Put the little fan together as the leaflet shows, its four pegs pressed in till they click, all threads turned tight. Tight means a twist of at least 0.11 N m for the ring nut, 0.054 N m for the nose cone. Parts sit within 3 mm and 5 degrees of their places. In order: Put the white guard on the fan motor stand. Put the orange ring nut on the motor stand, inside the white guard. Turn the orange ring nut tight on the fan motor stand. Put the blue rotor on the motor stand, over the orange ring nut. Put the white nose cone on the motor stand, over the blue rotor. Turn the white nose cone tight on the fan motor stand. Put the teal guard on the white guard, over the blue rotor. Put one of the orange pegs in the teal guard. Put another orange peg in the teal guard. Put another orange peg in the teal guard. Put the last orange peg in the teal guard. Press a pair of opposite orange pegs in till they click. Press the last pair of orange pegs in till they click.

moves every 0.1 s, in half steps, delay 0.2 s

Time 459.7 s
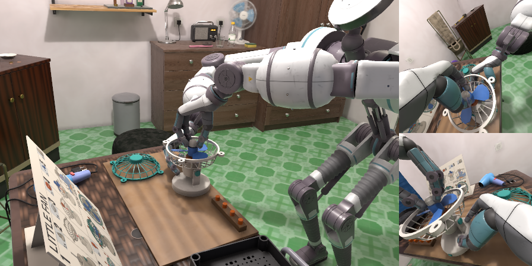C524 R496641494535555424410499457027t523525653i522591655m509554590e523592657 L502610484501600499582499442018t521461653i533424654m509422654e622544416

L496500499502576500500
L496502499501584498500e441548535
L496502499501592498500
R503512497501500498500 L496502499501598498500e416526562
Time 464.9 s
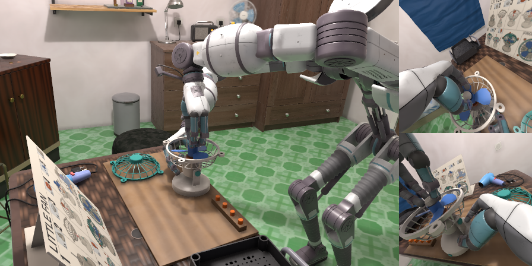C524 R497641494535555424409500458027t523525653i522591655m509554590e523592657 L501608484501600500463500593029t521467653i534417655m509418654e586526456

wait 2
L498508499t500496500i500504500m500503500
L497512497t500494500i500506500m500505500
L497512497502502500500i500506500
L499508496500506500500t500499500i500502500m500501500
L500504498500522500500t500497499i499502499m500501499
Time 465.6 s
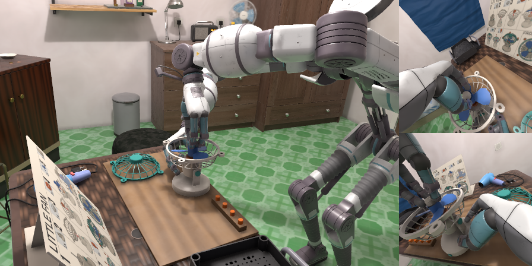C524 R497641494535555424409500458027t523525653i522591655m509554590e523592657 L501610484501600500463500593021t521462653i534421655m509421654e586527456

L500504498500542500500e523482478
L500502498500566500500t500494499i500502499m500502500
L502502500500586500500t500495499e551474448
L501502498502596501500
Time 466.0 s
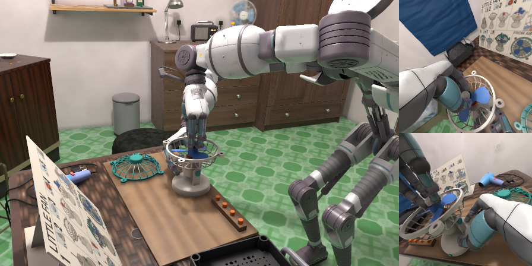C524 R497642494535555424409500458027t523525653i522591655m509554590e523592657 L501610484501600500483500598018t522462653i533424654m509422653e590524452

L501502496502600501500e571486427
L501502496502600501500
L501502498500600502500e576504426
L501504496502598501500
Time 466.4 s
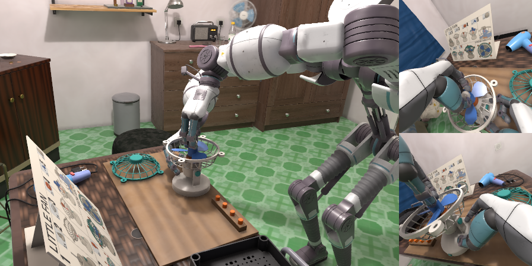C524 R497641494535555424409499458027t523525653i522591655m509554590e524592657 L501610484502600500548500588017t522461653i534425654m509423654e603521438

L501502496502598501500e576524430
L499504494504592501500
L499502496502586501500e553520456
L499502494502578501500e541516467
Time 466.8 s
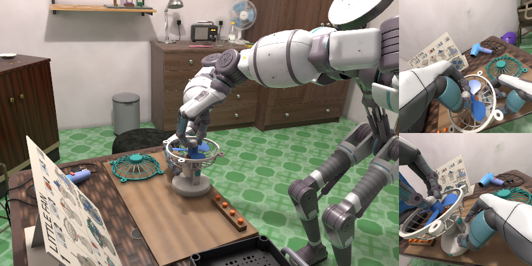C524 R497642494535555424409499458027t523525653i522591655m509554590e523592657 L502610484501600499593499537017t523461653i534425654m509423654e617525425

L497502497502570501500
L497502495504566499500
L497504495504564499500t497496499
L495504497504564499500e503578477
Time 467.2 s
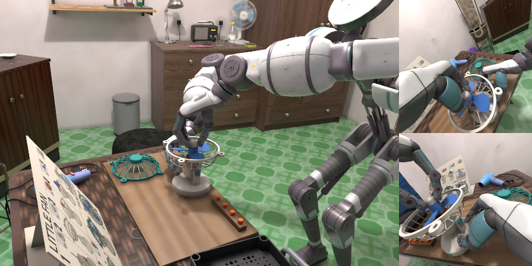C524 R497642494535555424409499458027t523525653i522591655m509554590e523592657 L502610484500600498599499485017t523461653i534424654m509424654e623530420

Re499502496 L495504497502562500500e495604479
L497504495502566500500e486610487
L497504495502570500500
L495504497501574498500
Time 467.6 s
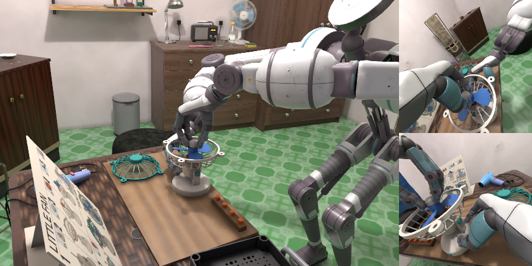C524 R497642494535555424409499458027t523525653i522591655m509554590e524593657 L502610484500600499579499439017t522461653i534424654m509424654e622547416

L496504499501584498500e442552533
L496504499501592498500i499503500
L496504501501598498500e418530559
L496504501499600496500t500496499i499504499
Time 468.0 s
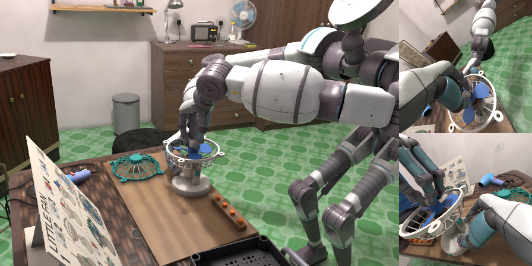C524 R497642494535555424409499458027t523525653i522591655m509554590e524593657 L501610483499600500540500408017t521461653i534423654m509424654e612559421

L496504501499600496500m500499501e407506583
L496504501499598496500
L496504501500598498500e413492591
L496504501498598499500
